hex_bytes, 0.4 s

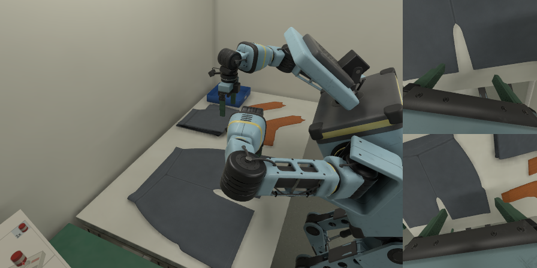R 100 559 1056, 0 100 0, 44 0 90, 110. L 156 682 819, -1 100 -1, 76 1 65, 110. Base. Camera 839, -1 55 84, 100 2 0

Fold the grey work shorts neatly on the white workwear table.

8008008008008008000008008008008008008000008B9AF57FF
